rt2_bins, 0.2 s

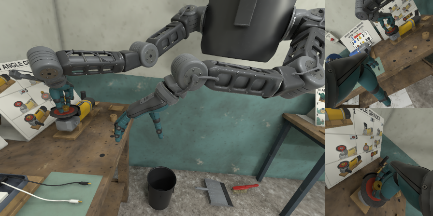R 554 -554 131, -2 -3 -100, -77 -64 3, 29, tips 17 24 124, 24 68 125, 6 69 126, -10 43 56. L 576 -175 163, 0 0 -100, -46 89 1, 96, tips 15 12 123, 21 -106 124, 4 -106 125, -13 -107 122. Base. Camera 890 15 427, -83 -35 -43, -43 90 10

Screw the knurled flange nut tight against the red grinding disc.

0 128 128 128 127 128 161 164 128 120 129 128 134 129 128 134 129 128 128 128 128 128 128 128 128 128 0 128 128 128 128 128 128 128 128 128 128 128 128 128 128 128
